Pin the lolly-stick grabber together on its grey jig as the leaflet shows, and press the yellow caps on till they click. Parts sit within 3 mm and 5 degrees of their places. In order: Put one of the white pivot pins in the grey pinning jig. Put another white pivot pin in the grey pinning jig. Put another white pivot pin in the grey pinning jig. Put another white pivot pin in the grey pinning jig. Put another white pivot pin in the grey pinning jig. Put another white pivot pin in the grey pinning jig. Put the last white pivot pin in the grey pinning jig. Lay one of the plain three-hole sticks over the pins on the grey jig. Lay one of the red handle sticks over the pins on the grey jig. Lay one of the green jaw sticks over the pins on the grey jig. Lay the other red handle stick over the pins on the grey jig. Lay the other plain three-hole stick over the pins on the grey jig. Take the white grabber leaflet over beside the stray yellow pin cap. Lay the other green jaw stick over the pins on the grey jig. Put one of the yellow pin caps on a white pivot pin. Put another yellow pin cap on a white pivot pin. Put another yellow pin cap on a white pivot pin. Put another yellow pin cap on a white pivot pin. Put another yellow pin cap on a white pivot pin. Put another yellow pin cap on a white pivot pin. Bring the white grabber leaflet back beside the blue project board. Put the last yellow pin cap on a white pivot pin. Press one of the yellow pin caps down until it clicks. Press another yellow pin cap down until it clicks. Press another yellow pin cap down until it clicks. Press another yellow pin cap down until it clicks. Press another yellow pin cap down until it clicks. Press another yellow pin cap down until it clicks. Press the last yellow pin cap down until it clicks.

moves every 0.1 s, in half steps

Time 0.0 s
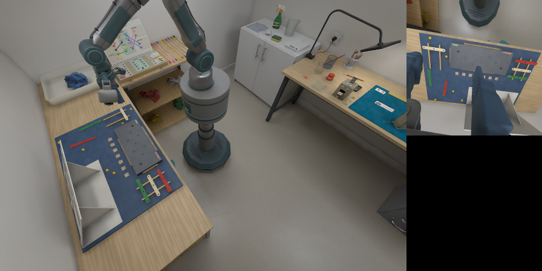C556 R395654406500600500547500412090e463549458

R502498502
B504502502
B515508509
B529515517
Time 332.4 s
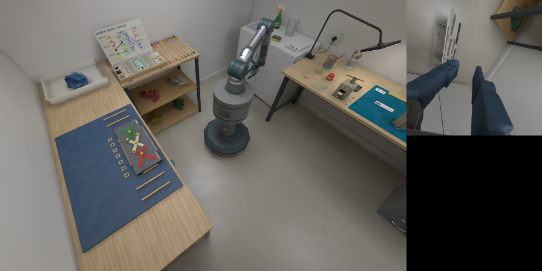C556 R611808656458586528429450550032e619660611

R505608495
R507608493
R507610493
R507610495
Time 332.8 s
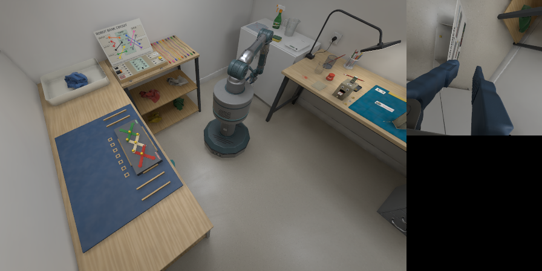C556 R612831655458586529429449550032e624680615

R506610497
R506608499
R506606501
R505598503
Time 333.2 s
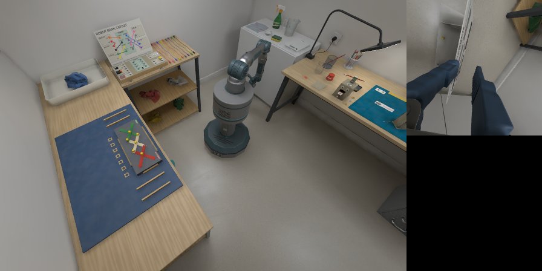C556 R614853655458586528429449550032e626703617

R505588505
R503576506
R503564506
R503550504
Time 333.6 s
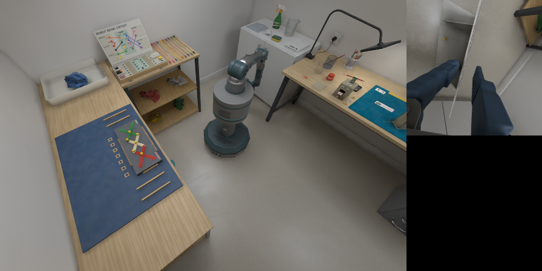C556 R614869656458586529430449550032e625721615

R503538504
R502526502
R500514502
R500504500
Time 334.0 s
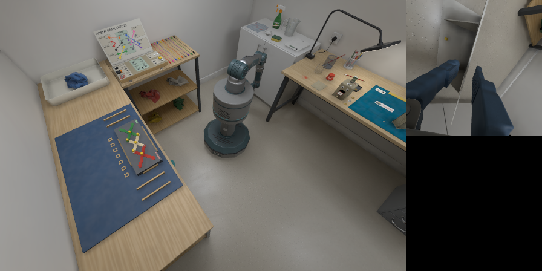C556 R615874656459586529429450550032e624728614

hold
R500498500
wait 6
R498496500
hold
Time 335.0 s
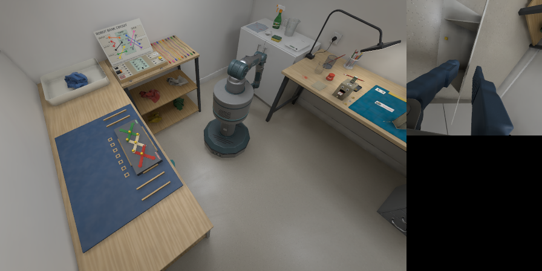C556 R615874656459586529429450550032e624728614

hold
hold
R493504495
R484512490
R477524491
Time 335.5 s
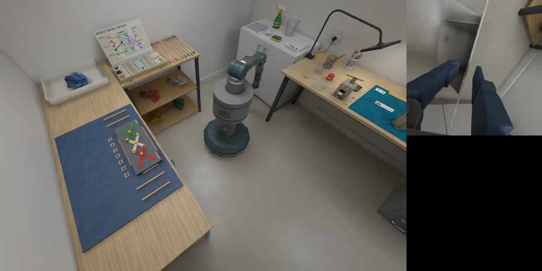C556 R614875656459586529429450550032e624729614

R473532498
R476536501
R481534507
R487528508
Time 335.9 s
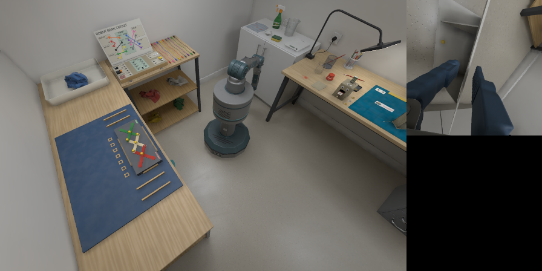C556 R609883656459586529429450550032e620736615

R491522505500500500484
R500516500
R505512495
R509506493
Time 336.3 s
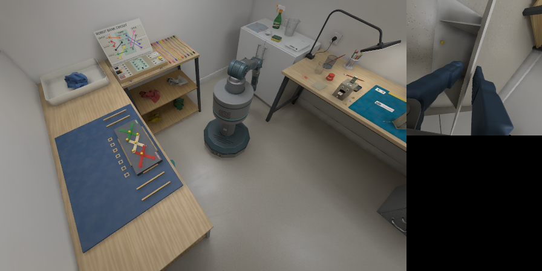C556 R608887657459586529429450550016e618741613

R507502495
R504500497
hold
hold
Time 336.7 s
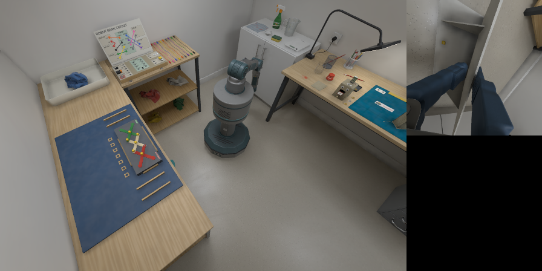C556 R609888656459586529429450550016e619742613

R498498498500500498484
hold
hold
R500496500
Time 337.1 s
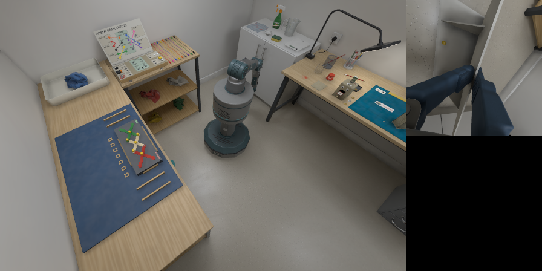C556 R609888656459587528429450550003e619741613

hold
hold
hold
hold
R496494501
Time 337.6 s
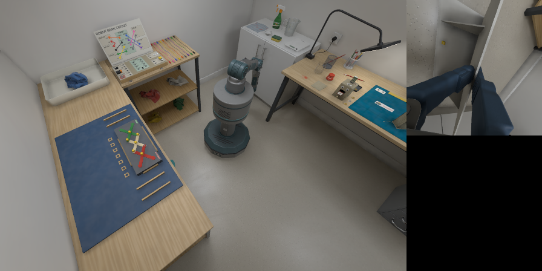C556 R609888656459587528429450550002e619741613

R494492503500500498500
R493490505499500496500
R493488505497500496500
R491488507497500496500
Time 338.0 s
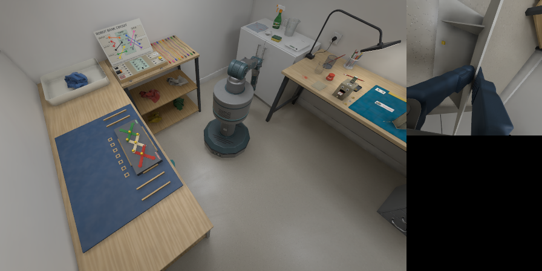C556 R608887657461588527428453551002e617739615

R491486505499500496500
R490488503499500496500
R493488505
R491490505498498498500
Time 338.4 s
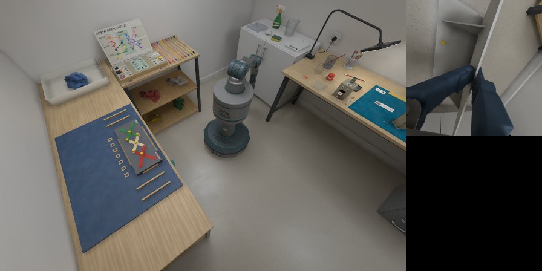C556 R606885658464590525427455552002e615736618

R491490505499498496500
R491490505499500496500
R493490505499500496500
R495490505
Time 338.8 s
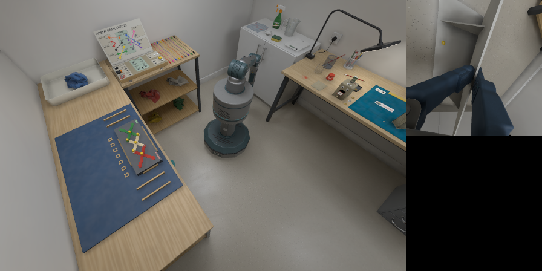C556 R604884659466591524426458552002e613734620

R496492503500500498500
hold
hold
hold
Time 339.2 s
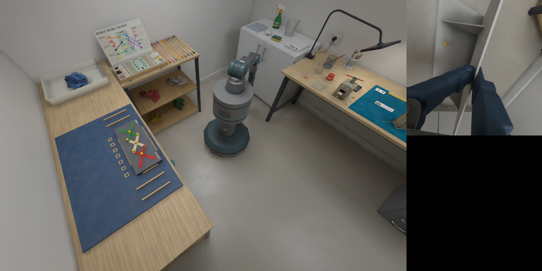C556 R604884659467591523425459553002e613733621

R500496500
hold
hold
hold
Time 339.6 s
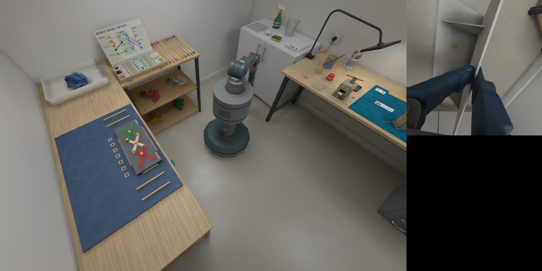C556 R604884659467591523425459553002e613733621

hold
hold
hold
hold
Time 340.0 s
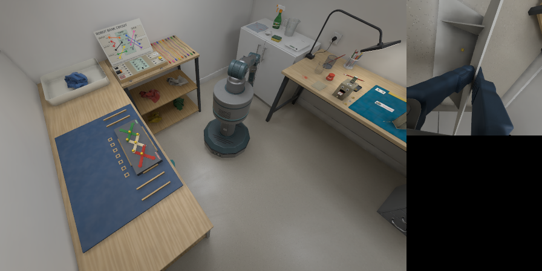C556 R604884659467591523425459553002e613733621

R500490500
R500482500
R500470500
R498458498
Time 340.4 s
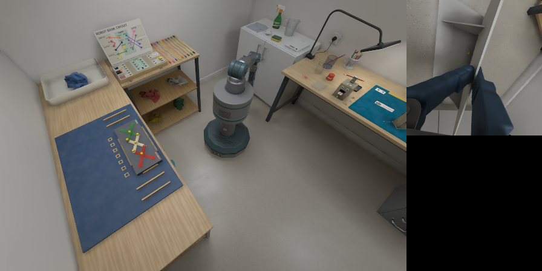C556 R604881659467591523425459553002e613730621

R498442500
R496430501500500500500
R496416503500500498500
R496404503
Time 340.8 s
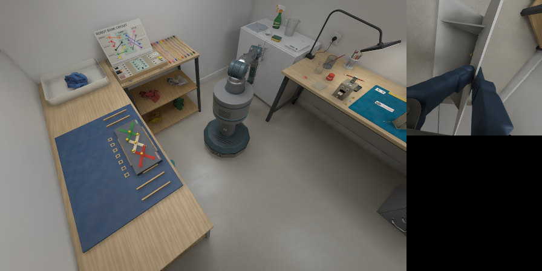C556 R604870660467592523425460553002e614716624

R496396503
R496392501500500500500
R496392501
R496390501500498500500
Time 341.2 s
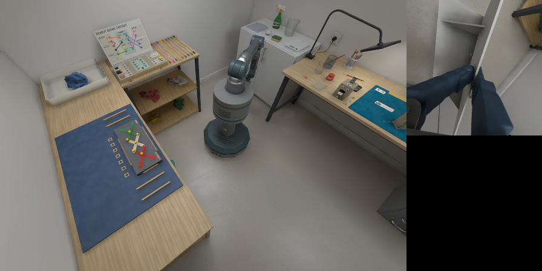C556 R603847660469592523425461554002e613695625

R494392499500498500500
R494390499
R495390497500502500500
R495390495
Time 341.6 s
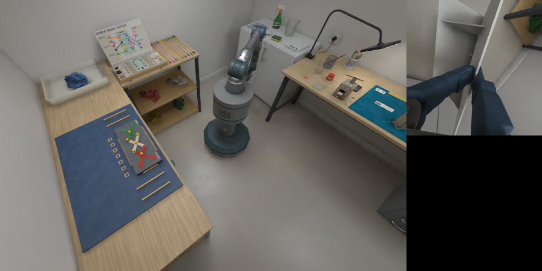C556 R602825660469593522425462554002e610674622

R495388493502506500500
R493384491502508500500
R492380489500510500500
R492382489500510500500
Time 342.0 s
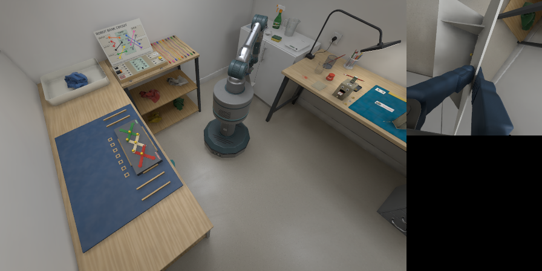C556 R601803658471593523427463558002e605653615

R494382489502510500500
R494382487502510502500
R494382487502510502500
R494382489502510500500
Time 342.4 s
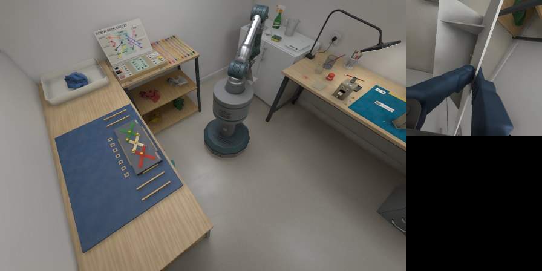C556 R600779655472593525432463563002e599633602

R495382491502508500500
R495382493502508500500
R497382494502510500500
R500380498502512500500
